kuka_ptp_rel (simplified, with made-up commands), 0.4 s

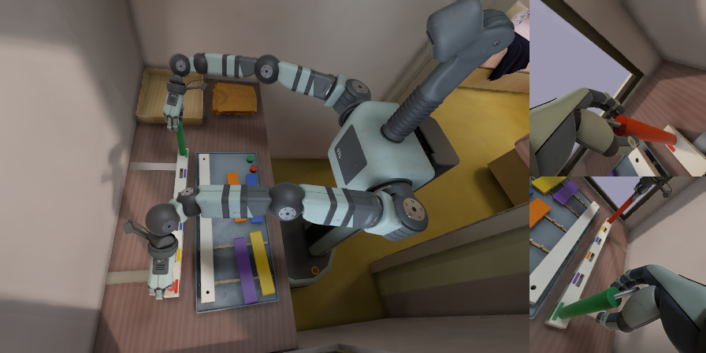R joints 97 22 25 26 -28 -69 -64, 658 -255 1002, 0 0 -100, 32 95 0, 37, tips 13 14 105, 20 64 105, 5 64 105, -9 34 55. L joints 96 -12 -23 24 42 -70 55, 666 276 1004, 0 0 -100, -8 -100 0, 38, tips 13 -14 104, 20 -65 105, 6 -64 105, -9 -34 55. Torso joints 780. Base. Camera 546 392 1727, -22 -49 -84, -98 11 19

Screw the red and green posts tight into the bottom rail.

R: PTP_REL {A1 0.19, A2 0.02, A3 -0.23, A4 0.32, A5 -0.20, A6 0.21, A7 0.19}
R: GRIP(27.4)
R: SET_thumb({thumb_x 0.2, thumb_y 5.3, thumb_z -0.3})
R: SET_index({index_x 0.0, index_y -5.1, index_z 0.0})
R: SET_middle({middle_x 0.0, middle_y -5.1, middle_z 0.0})
L: GRIP(29.4)
L: SET_thumb({thumb_x -0.2, thumb_y -4.9, thumb_z 0.0})
L: SET_index({index_x -0.1, index_y 4.1, index_z 0.1})
L: SET_middle({middle_x 0.0, middle_y 3.9, middle_z 0.0})
